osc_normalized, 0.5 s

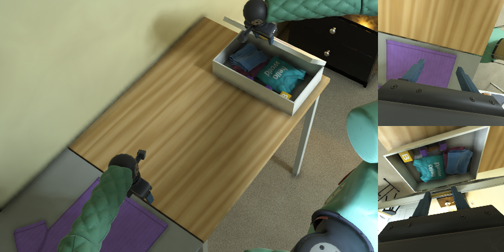R 742 -500 273, 3 -39 -92, 100 6 0, 50. L 688 242 181, 1 -18 -98, -100 -7 1, 79. Base. Camera 0 697 1670, 41 -41 -81, -75 -66 -4

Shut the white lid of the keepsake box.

[-0.007, 0.044, -0.048, -0.052, -0.005, -0.002, 0.12, -0.003, -0.003, 0.003, 0.000, 0.000, 0.000, -0.43, 0.000, 0.000, 0.000]
